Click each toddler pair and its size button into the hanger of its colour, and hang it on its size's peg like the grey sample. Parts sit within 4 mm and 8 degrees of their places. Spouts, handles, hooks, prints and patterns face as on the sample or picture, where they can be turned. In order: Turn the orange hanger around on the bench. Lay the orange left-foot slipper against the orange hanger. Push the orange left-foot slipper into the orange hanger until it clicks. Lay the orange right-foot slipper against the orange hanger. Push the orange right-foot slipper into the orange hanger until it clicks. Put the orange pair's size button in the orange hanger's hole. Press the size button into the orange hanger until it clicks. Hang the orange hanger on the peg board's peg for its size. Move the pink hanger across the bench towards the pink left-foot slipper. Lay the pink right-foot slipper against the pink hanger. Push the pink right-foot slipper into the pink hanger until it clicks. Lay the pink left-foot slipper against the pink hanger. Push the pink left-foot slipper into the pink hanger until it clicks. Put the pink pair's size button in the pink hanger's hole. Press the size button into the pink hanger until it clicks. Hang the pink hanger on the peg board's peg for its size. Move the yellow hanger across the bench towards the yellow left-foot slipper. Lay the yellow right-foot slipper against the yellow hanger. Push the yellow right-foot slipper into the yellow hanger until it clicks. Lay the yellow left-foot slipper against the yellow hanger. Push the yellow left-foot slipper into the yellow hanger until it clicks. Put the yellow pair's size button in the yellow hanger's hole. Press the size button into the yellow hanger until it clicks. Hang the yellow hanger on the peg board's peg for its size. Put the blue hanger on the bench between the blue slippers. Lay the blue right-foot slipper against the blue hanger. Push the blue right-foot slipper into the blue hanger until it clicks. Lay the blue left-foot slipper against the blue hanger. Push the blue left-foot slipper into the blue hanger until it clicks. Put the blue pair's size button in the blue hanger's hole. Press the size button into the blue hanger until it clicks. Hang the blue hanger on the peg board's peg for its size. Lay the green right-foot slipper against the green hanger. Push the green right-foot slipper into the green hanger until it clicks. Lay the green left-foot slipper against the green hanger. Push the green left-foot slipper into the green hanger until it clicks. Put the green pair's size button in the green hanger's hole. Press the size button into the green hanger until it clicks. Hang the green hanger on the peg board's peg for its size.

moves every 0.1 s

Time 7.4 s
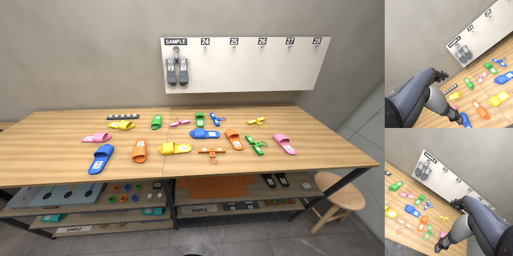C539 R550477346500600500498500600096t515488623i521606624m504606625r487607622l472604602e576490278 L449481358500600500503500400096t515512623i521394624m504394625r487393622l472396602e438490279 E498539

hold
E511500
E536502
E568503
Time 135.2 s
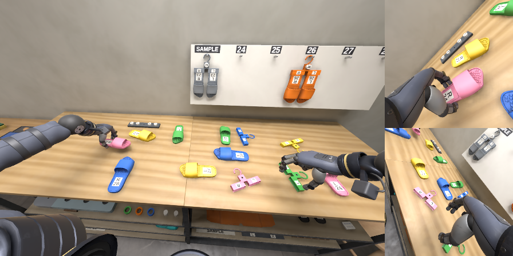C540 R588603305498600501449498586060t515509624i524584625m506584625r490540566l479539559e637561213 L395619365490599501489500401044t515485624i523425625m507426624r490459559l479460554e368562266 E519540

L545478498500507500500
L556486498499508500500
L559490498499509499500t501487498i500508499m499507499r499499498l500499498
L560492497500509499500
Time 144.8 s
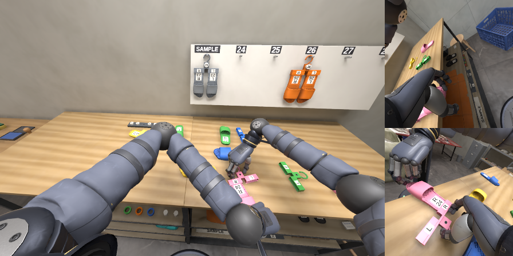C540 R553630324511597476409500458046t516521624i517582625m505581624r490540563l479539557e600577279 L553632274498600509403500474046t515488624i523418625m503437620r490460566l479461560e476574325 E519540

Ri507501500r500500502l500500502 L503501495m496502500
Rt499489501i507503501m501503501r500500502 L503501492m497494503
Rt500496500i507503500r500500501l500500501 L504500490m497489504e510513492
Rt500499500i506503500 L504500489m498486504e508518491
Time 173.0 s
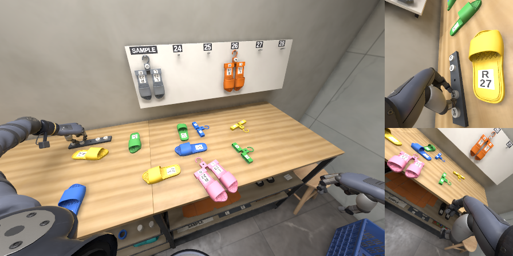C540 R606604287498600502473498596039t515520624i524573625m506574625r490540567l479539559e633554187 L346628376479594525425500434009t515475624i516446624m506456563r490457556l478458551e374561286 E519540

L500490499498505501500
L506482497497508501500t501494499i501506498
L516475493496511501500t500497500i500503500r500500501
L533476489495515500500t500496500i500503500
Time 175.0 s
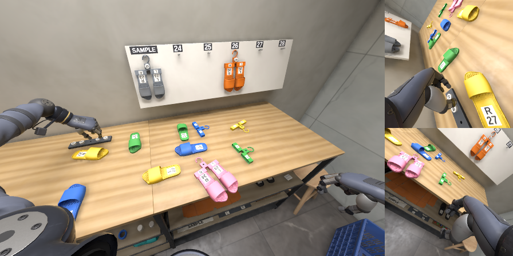C540 R607604287498600501473498596039t515520624i524573625m506574625r490540567l479539559e633554186 L374616368487598517403491476016t515475625i515431625m506456574r490460566l478461560e372556282 E519540

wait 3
L500499500
L500498500
L500498500
hold
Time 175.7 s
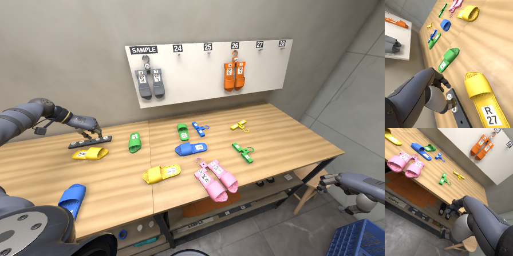C540 R607604287498600501473498596039t515520624i524573625m506574625r490540567l479539559e633554186 L374615368487598517403491476017t515475625i515431625m506456574r490460566l478461560e372556282 E519540

hold
L497499501500495499500
L493499502499489498500
L490499502499482497500
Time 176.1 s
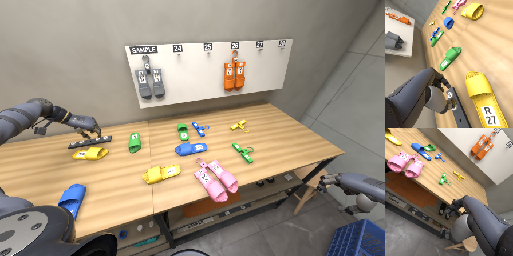C540 R606604287498600501473498596039t515520624i524573625m506574625r490540567l479539559e633554186 L372615368487598516405493469017t515475625i515431625m506456574r490460566l478461560e372556281 E519540

L489499504499476496500
L488499504498470496500
L487500505498466496500
L487500505498465497500
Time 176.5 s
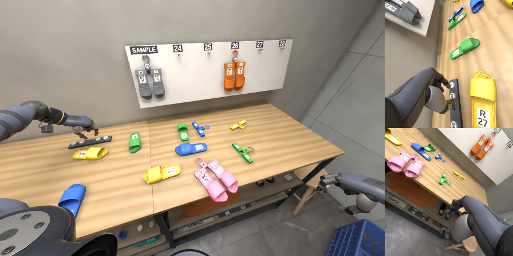C540 R607604287498600501473498596039t515520624i524573625m506574625r490540567l479539559e633554186 L367615370488599507427496432017t515475625i515431625m506456574r490460566l478461560e370553277 E519540

L488500504498464498500
L489500504498464498500
L489501504497464499500
L489501504497464500500
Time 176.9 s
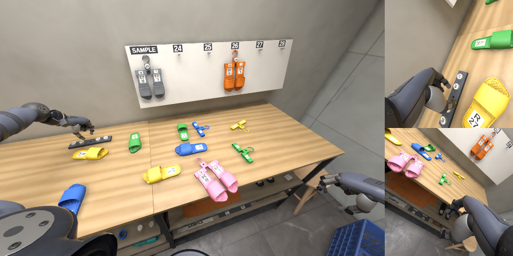C540 R607604287498600501473498596039t515520624i524573625m506574625r490540567l479539559e633554186 L362615371489599497472494404017t515475625i515431625m506456574r490460566l478461560e369551274 E519540

L490502505497463501500
L490502505497463502500
L489503505497464503500
L489503504497464505500
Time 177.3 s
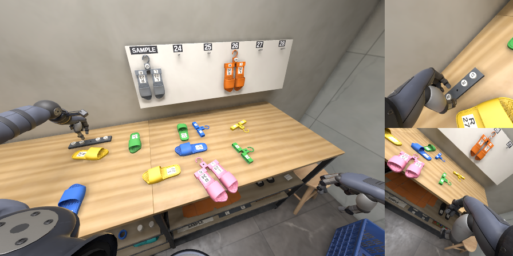C540 R607604287498600501473498596039t515520624i524573625m506574625r490540567l479539559e633554186 L358616373491599488519490402017t515475625i515431625m506456574r490460566l478461560e370552277 E519540

L488503504496463506500
L488503505496463506500
L488504505496464507500
L488505504496465508500e520520535
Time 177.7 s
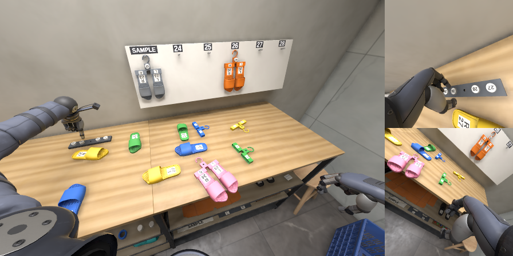C540 R607604287498600501473498596039t515520624i524573625m506574625r490540567l479539559e633554186 L352617375492597477572490432017t515475625i515431625m506456574r490460566l478461560e375561288 E519540

L488506504496467508500
L489505505496471508500
L491506503496476507500
L493504502497482506500
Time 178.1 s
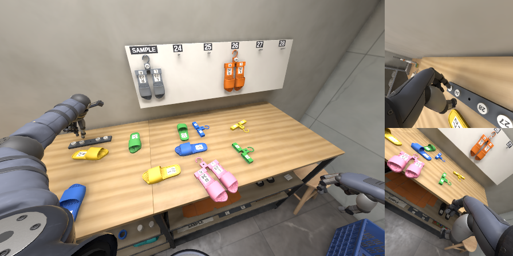C540 R607604287498600501473498596039t515520624i524573625m506574625r490540567l479539559e633553186 L347619376493595469595497470017t515475625i515431625m506456574r490460566l478461560e386567303 E519540

L495503501498488504500
L497501501499494502500
L499500500499498501500
hold
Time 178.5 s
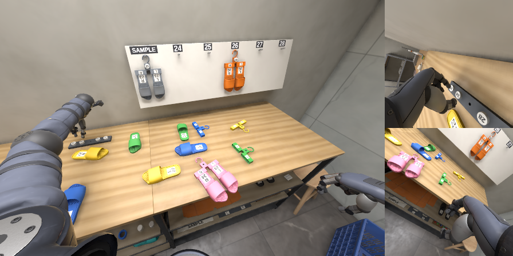C540 R607604287498600501473498596039t515520624i524573625m506574625r490540567l479539559e633554186 L345620376494594466598500481017t515475625i515431625m506456574r490460566l478461560e392568309 E519540

hold
L500507498
L499514495
L498517494
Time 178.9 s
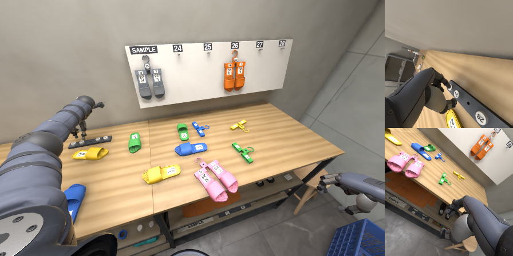C540 R606604287498600501473498596039t515520624i524573625m506574625r490540567l479539559e633554186 L345623375493594466598500481017t515475625i515431625m506456574r490460566l478461560e392570308 E519540

L498516495
L500513498
L501509499
L501505499
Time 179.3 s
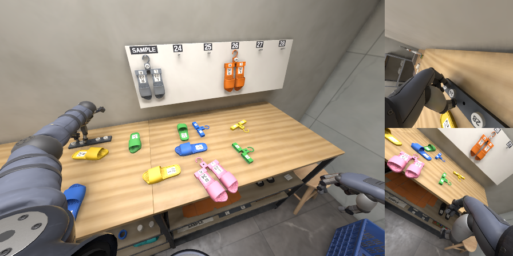C540 R607604287498600501473498596039t515520624i524573625m506574625r490540567l479539559e633554186 L345629374493594466598500481017t515475625i515431625m506456574r490460566l478461560e391572307 E519540

L500502499
hold
Lt500501500
Lt500502500
hold
L499501500
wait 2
Lt500497500i500504500
Lt500495500
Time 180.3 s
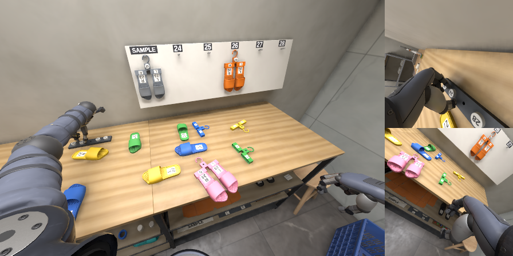C540 R606604287498600501473498596039t515520624i524573625m506574625r490540567l479539559e633554186 L345629374493594466598500481017t515476624i515431625m506456574r490460566l478461560e391572307 E519540

Li500505500
Lt500495500i500506500
Lt501495500i501506500
L501501499t500498500i501507500
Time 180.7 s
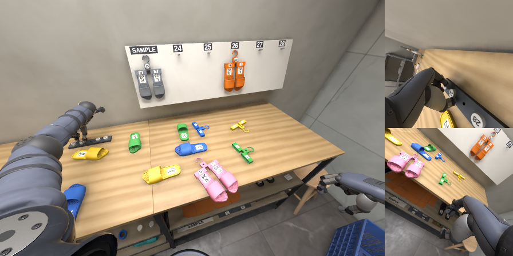C540 R606604287498600501473498596039t515520624i524573625m506574625r490540567l479539559e633554186 L345629374493594466598500481011t515471625i515434626m506457574r490460566l478461560e391572307 E519540

Lt500501500i501509499
Li501509499
Lt501498500i501505499
Lt501492498i501508498m500500499r500500499l501500499
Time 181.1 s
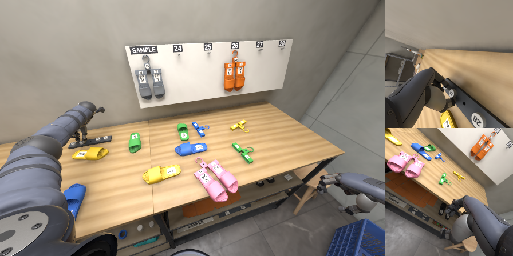C540 R607604287498600501473498596039t515520624i524573625m506574625r490540567l479539559e633554186 L345628374493594466598500481010t515472625i515438627m506457574r490460566l478461560e391572307 E519540

Lt501487497i502511496m500500497r500500497l501500497
Lt501486496i502514495
Lm500500497r500500497l501500497
Li502514496m500500497r500500497l501500497
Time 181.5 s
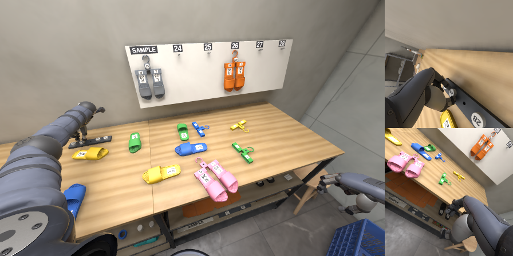C540 R606604287498600501473498596039t515520624i524573625m506574625r490540567l479539559e633554186 L345629374493594466598500481007t515469624i515438626m506456572r490460563l479461557e391572307 E519540

Lt501488497m500500497
Lm500500497r500500497l500500498
Lm500500497l500500498
L501500500m500500497r500499497l500500498
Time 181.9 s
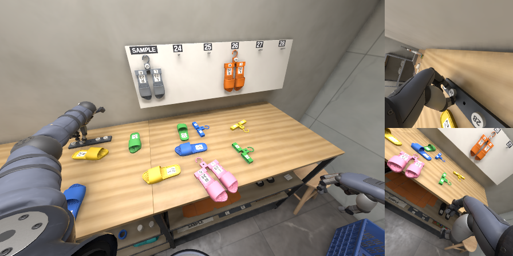C540 R606604287498600501473498596039t515520624i524573625m506574625r490540567l479539559e633554186 L345628374493594466598500481007t515469624i515438626m507456567r490460559l479461554e391572307 E519540

L501494501501502499500
L501486501501505498500m500500497r500499498l500499499
L504475503501508497500t501490497i502512496r500499498l500499499
L512469506502511496500t501493498i501508497m500499498l500499499
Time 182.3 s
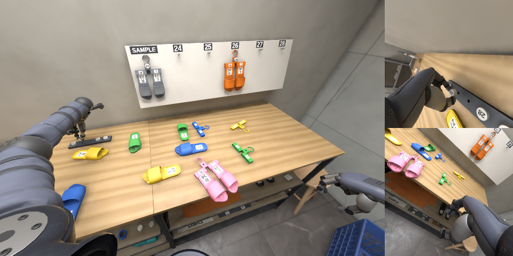C540 R607604287498600501473498596039t515520624i524573625m506574625r490540567l479539559e633554186 L346621375493595468596497472007t515470624i515439626m507456564r490459557l479460552e388569304 E519540

L527475501503514495500t501494499i501507498m500499500r499499500l500499500
L541483494503517495500t501493498m500500502r499499502l500499501
L550489488504520494500t501491498
L556492485504522493500i501509498
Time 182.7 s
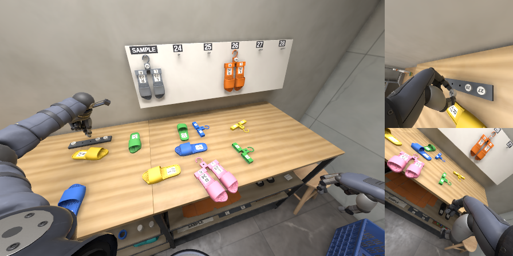C540 R607604287498600501473498596039t515520624i524573625m506574625r490540567l479539559e633554186 L362614373493596475587494450008t515470624i515439626m507456565r490458558l478459553e378564292 E519540

L560494484504525493500t501490497i502510497m500500499r500500499
L561494484505527493500t501489497i502512496r500499498l500500499
L560494484505528494500t501488497i502513496m500499498
L560494484505529494500t502487496l500499499
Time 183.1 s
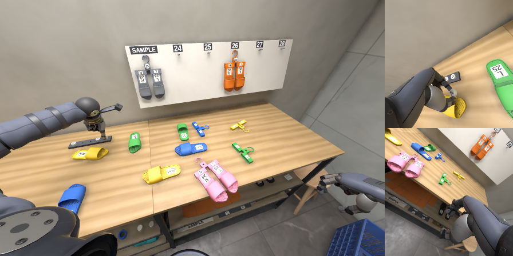C540 R607604287498600501473498596039t515520624i524573625m506574625r490540567l479539559e633554186 L391611366492599486555492417008t515470624i515439626m507455564r490457557l478459552e372555281 E519540

L560495485505530494500r500500499
L560494485505530495500
L560494485505531497500t501488497i502513496l501500499
L560495485506532498500e498500497
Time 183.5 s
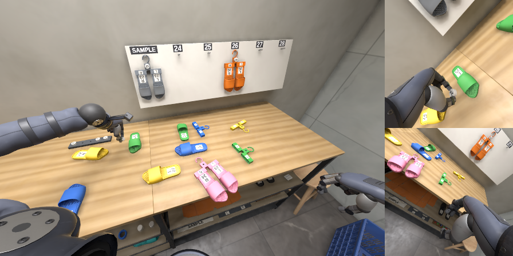C540 R606604287498600501473498596039t515520624i524573625m506574625r490540567l479539559e633554186 L417609359493600497512497401008t515470624i515439626m507455563r490457556l478458551e370551276 E519540

L560498485506532498500
L560500485506532499500
L559505484506532501500
L560507485506532501500
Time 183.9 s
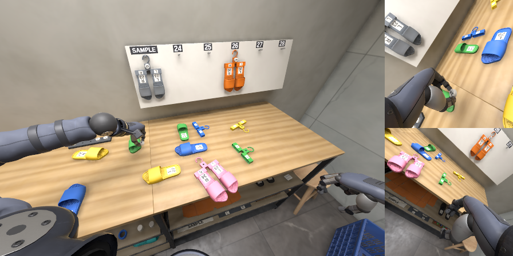C540 R607604287498600501473498596039t515520624i524573625m506574625r490540567l479539559e633554186 L443610353493599509465506407008t515470624i515439626m507455563r490457556l478458551e371554279 E519540

L560508485505531502500t501489497i502511497m500500499
L559509485505530503500t501487496i502512496
L558509485505529504500t501489497i501510497
L558509485505528505500t501493498i501507498m500500501l500500501e522526534
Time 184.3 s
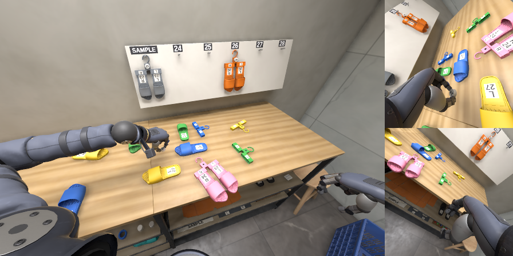C540 R607604287498600501473498596039t515520624i524573625m506574625r490540567l479539559e633554186 L469613347494598519427509432008t515470624i515439626m507455562r490457556l478458551e377564290 E519540

L559509485506526505500t501494499m500501502r500500501l500501502e529526537
L559509485505525505500i501506498m500501503r500501502
L558509485504523506500r500501502l501501502
L557509485504521506500t501492498m500500502
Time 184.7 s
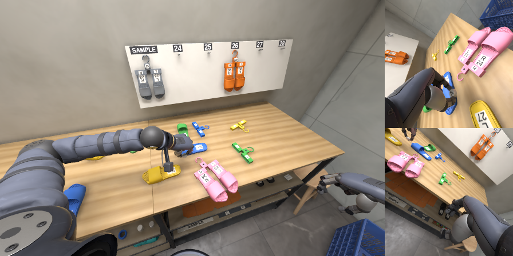C540 R607604287498600501473498596039t515520624i524573625m506574625r490540567l479539559e633554186 L491617341494596527409506460008t515470625i516439626m507456565r490458558l478459553e392576307 E519540

L552507486504518505500
L544506488503514504500
L533505491502510503500
L523503494501507502500
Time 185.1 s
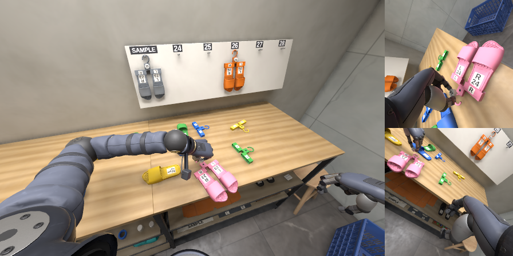C540 R606604287498600501473498596039t515520624i524573625m506574625r490540567l479539559e633554186 L512620336494594533401500483008t515470624i515438626m507456566r490458558l478459553e410583317 E519540

L512502497
L504500499501501500500
hold
L499500500500500499500
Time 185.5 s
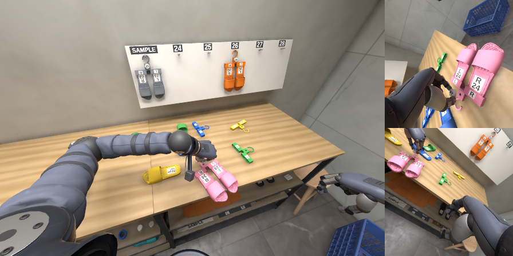C540 R607604287498600501473498596039t515520624i524573625m506574625r490540567l479539559e633554186 L514620335495594534401500485008t515470624i515438626m507456566r490458558l478459553e413584319 E519540

hold
L500500500
hold
L500505503501498499500e499500499
L499512506503495498500
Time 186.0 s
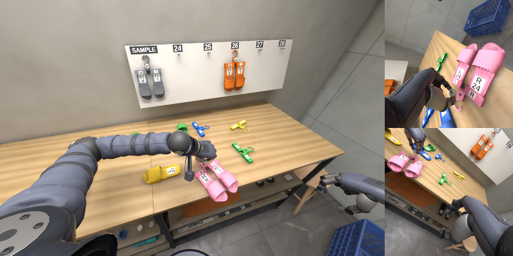C540 R606604287498600501473498596039t515520624i524573625m506574625r490540567l479539559e633554186 L514621336495594535401501484008t515470624i515438626m507456566r490458559l478459553e413584319 E519540

L498514506503495497500
L499513503501497498500
L500510501
L501508500
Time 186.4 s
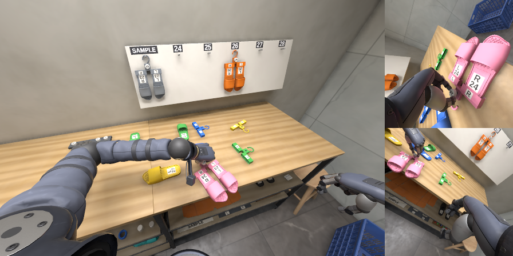C540 R607604287498600501473498596039t515520624i524573625m506574625r490540567l479539559e633554186 L514627338496593536402504479008t515470624i515438626m507456566r490458559l478459553e412587317 E519540

L500505500
hold
L499500500500499500500
L500500500
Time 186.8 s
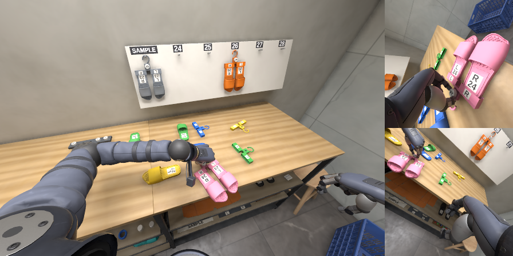C540 R607604287498600501473498596039t515520624i524573625m506574625r490540567l479539559e633554186 L514628338496593537403504478008t515470624i515438626m507456566r490458559l478459553e412588316 E519540

hold
Lt501494499r500500501
Lt500497499i500503499
L500501500t500501500i500499500r500500499
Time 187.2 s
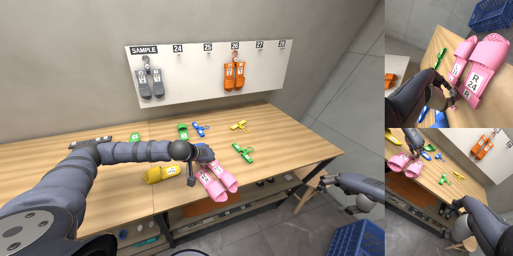C540 R606604287498600501473498596039t515520624i524573625m506574625r490540567l479539559e633554186 L514628338496593537403504478008t515470625i515438626m507456566r490458559l478459553e412588316 E519540

Lt500502500i500498500r500500499
Lt500503500i500497500
L500496500t500504500i499496500
L499491500i499495500m500500502r500500502l500500502
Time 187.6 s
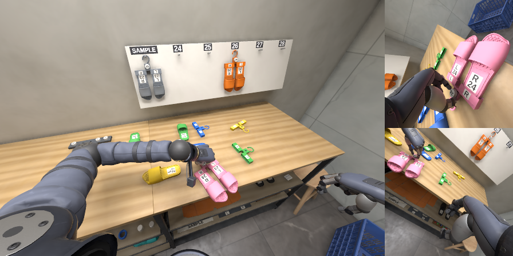C540 R606604287498600501473498596039t515520624i524573625m506574625r490540567l479539559e633554186 L514628338496593537403504478013t515473624i515435626m507456566r490458558l479460553e412588316 E519540

L497490500496500499500i500497500m500502504r500500503l501502503
L494493500490501499500r500500504l501502503
L492497500487501499500m499501504l501501503
L492499501485500499500r500500502l500500502
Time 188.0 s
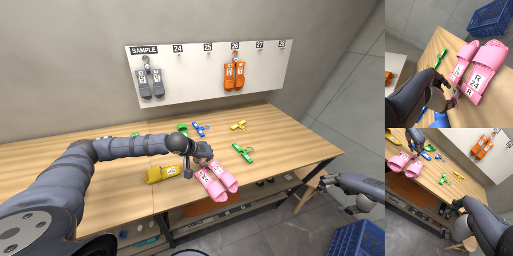C540 R606604287498600501473498596039t515520624i524573625m506574625r490540567l479539559e633554186 L512625337497597525402503478015t515475624i515432626m507458571r490458562l479461557e410585317 E519540

L492500500485500498500m500500502r500500502
L493500500486500498500m500499502l500500502
L494501500490500499500r500500502
L497504500494500500500r500501501
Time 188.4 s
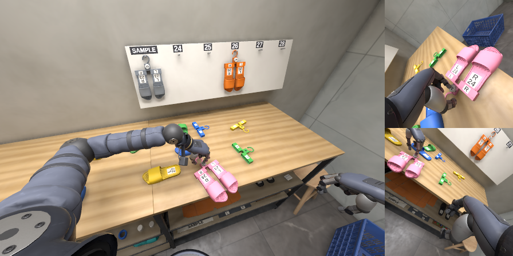C540 R607604287498600501473498596039t515520624i524573625m506574625r490540567l479539559e633554186 L509625337499600506402500478016t515475624i515431626m506457573r490459565l479461559e407583316 E519540

L498506500497500500500m500500501r500501501
L499507500m500500501r500501501
L498508500
L498511499
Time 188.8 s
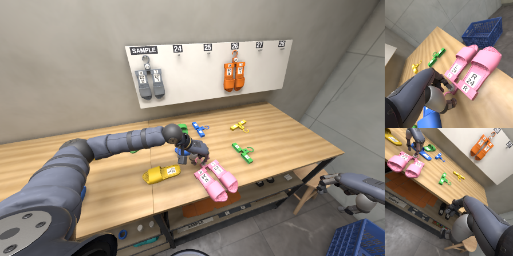C540 R607604287498600502473498596039t515520624i524573625m506574625r490540567l479539559e633554187 L508627337500600504402501478016t515475624i515432626m506457574r490460566l479461560e406583316 E519540

L497514499
L496516500i500499500
L495518500
L495520499
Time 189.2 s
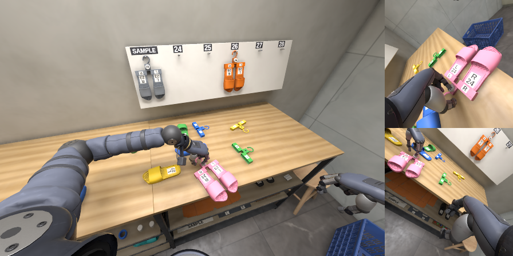C540 R607604288498600502473498596039t515520624i524573625m506574625r490540567l479539559e633554187 L509627337502600505402503478015t515475624i515432625m506457574r490460566l479461560e406584315 E519540

L495523499
L494525499
L493526499
Li500497502
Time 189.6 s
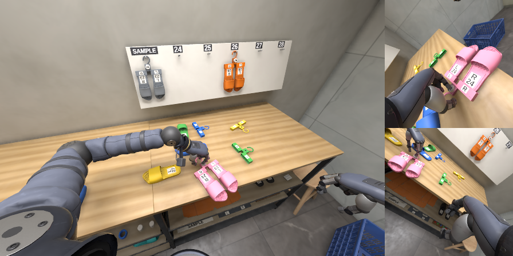C540 R607604288498600502473498596039t515520624i524573625m506574625r490540567l479539559e633554188 L509628338504600506403505478015t515475624i515433624m506457574r490460566l479461560e405584315 E519540

L494522500
L495518500i500497503
L496514500
L497510500
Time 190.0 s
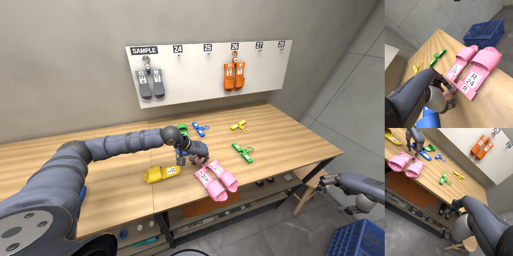C540 R607604288498600502473498596039t515520624i524573625m506574625r490540567l479539559e633554187 L509627337503600505403504478016t515475624i515432625m506457574r490460566l479461560e405584315 E519540

L498506500i500497502
L499502501
L500499501
L501495500i500498500
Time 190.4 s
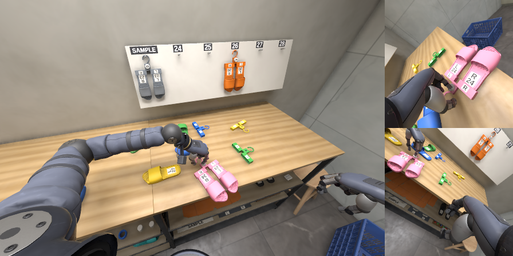C540 R606604287498600501473498596039t515520624i524573625m506574625r490540567l479539559e633554186 L508626337500600503402501478016t515475624i515431627m506457574r490460566l479461560e406583315 E519540

L501491500e501493504
L500489500i500501499
L499492500
Li500501499
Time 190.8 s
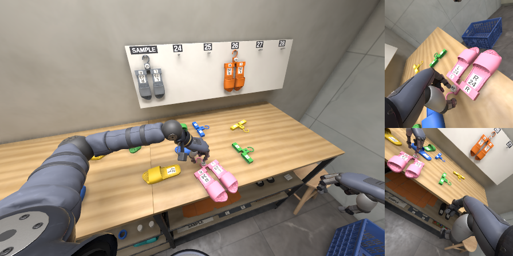C540 R606604287498600501473498596039t515520624i524573625m506574625r490540567l479539559e633554186 L508622337499600503402500478016t515475624i515431626m506457574r490460566l479461560e407581316 E519540

L500500500i500501499
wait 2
Lt500502501i500496501m500500502
Lt500511502i500486502m499499515
Lt500524501i503474501m498482537
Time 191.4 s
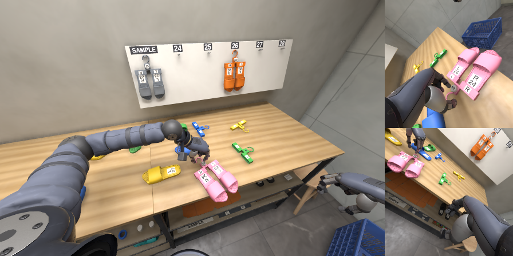C540 R607604287498600501473498596039t515520624i524573625m506574625r490540567l479539559e633554186 L508622337499600503402500478022t514479626i515427627m506457579r490460566l479461560e407581316 E519540

Lt500531498i506473499m499452546
Lt501526497i505479498m499441533
Li505487497m502461512
Lm502479500
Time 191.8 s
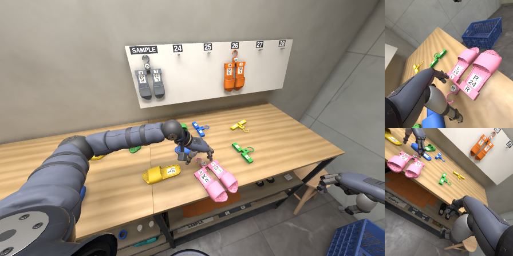C540 R606604287498600501473498596039t515520624i524573625m506574625r490540567l479539559e633554186 L508622337499600503402500478096t515511623i521397625m505402626r490460566l479461560e407581316 E519540

hold
Li501499500m500495500
L500499500t500491501i501509501m500507500
L500494500500497500500t500483501i500516501m500513500
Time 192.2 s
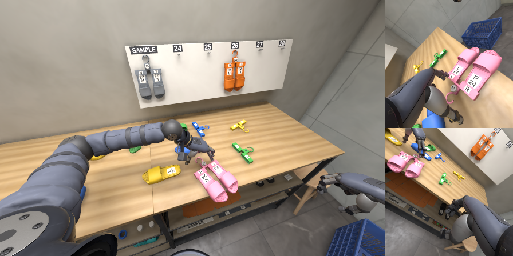C540 R606604287498600501473498596039t515520624i524573625m506574625r490540567l479539559e633554186 L508622337499600503402500478096t516510623i524396625m506396625r490460566l479461560e407581316 E519540

L500490500500494500500i500514501m500512500
L502488500500489500500t499487500i500512500m500512500
L504490501501484500500t499486500i500512500m500512500
L508496502501482500500t500486500i500511500m500512500
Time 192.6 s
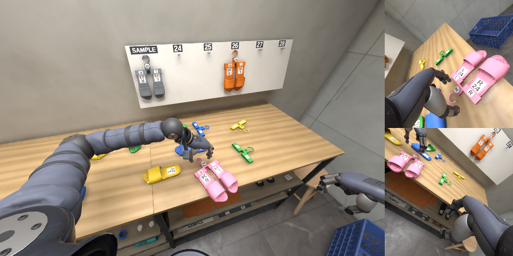C540 R607604287498600501473498596039t515520624i524573625m506574625r490540567l479539559e633554186 L509618337499600503407500463061t515490624i524416625m506413625r490460566l479461560e408580318 E519540

L510502503500482501500t500494500i500510500m500512500
L510505502500486501500t500497500i500505500m500505500
L508505502501491500500t500498500i500504500m500505500
Lt500497500m500503500
